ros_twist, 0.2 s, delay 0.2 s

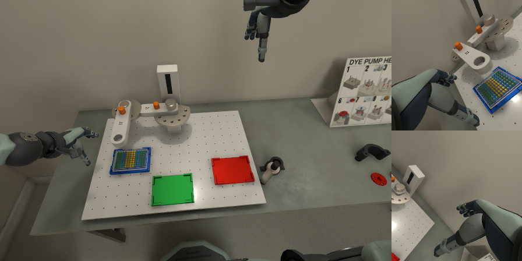R 529 -189 427, 0 0 -100, 100 0 0, 81, tips 13 -10 103, 18 89 104, 3 89 105, -11 90 102. L 462 288 158, 2 -18 -98, -100 1 -3, 81, tips 13 10 103, 18 -89 104, 3 -90 105, -11 -90 102. Base. Head -6 53. Camera 127 -6 652, 60 -6 -80, -11 -99 0

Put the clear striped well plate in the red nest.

right_twist: {linear: {x: 0.000, y: 0.000, z: 0.000}, angular: {x: 0.00, y: 0.00, z: 0.00}}
right_gripper: {position: 0.081}
right_thumb: {thumb_x: 0.000, thumb_y: 0.000, thumb_z: 0.000}
right_index: {index_x: 0.000, index_y: 0.000, index_z: 0.000}
right_middle: {middle_x: 0.000, middle_y: 0.000, middle_z: 0.000}
right_ring: {ring_x: 0.000, ring_y: 0.000, ring_z: 0.000}
left_twist: {linear: {x: 0.032, y: -0.100, z: -0.166}, angular: {x: -0.07, y: -0.01, z: 0.00}}
left_gripper: {position: 0.081}
left_thumb: {thumb_x: 0.000, thumb_y: 0.000, thumb_z: 0.000}
left_index: {index_x: 0.000, index_y: 0.000, index_z: 0.000}
left_middle: {middle_x: 0.000, middle_y: 0.000, middle_z: 0.000}
left_ring: {ring_x: 0.000, ring_y: 0.000, ring_z: 0.000}
cmd_vel: {linear: {x: 0.000, y: 0.000}, angular: {z: 0.00}}
head: {pan: 0.00, tilt: 0.00}
